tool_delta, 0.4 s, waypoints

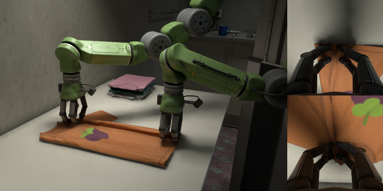R -241 414 900, 0 100 0, -31 0 -95, 2, tips 19 -10 143, 18 8 142, -18 8 142, -18 -9 143. L 96 410 792, -1 100 0, -31 0 -95, 20, tips 18 17 146, 18 -19 146, -18 -18 147, -18 18 146. Base. Camera 426, 1 33 94, 100 -2 0

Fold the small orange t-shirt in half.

R501506505500500500498t500522487i500469480m500469480r500533479 L501507504500501500487t500492500i500505500m500508500r500493500 B500500500
